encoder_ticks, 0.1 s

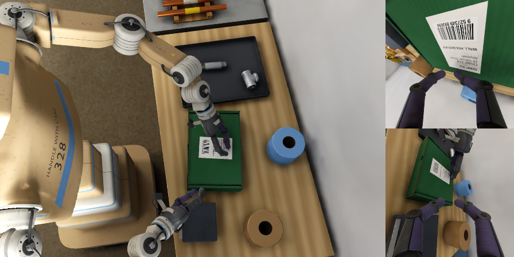R joints 25 58 -41 127 -27 -28 98, 440 -180 172, 67 57 -48, 64 -11 76, 18, tips 0 -18 146, 0 17 146. L joints 71 5 -81 54 -39 -4 16, 563 -41 101, 36 -61 -70, 43 78 -46, 16, tips 0 17 146, 0 -16 147. Torso joints 526. Base. Camera 393 -334 1181, 6 33 -94, 99 -15 1
2334,2708,1581,3496,1736,1732,3163,18,0,-18,146,0,17,146,2861,2109,1123,2657,1599,2003,2233,16,0,17,146,0,-16,147,526,0,0,2048

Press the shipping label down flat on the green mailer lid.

2334,2708,1581,3495,1736,1732,3163,18,0,-19,146,0,18,146,2840,2090,1110,2612,1626,2019,2207,16,0,17,146,0,-17,147,526,0,0,2048
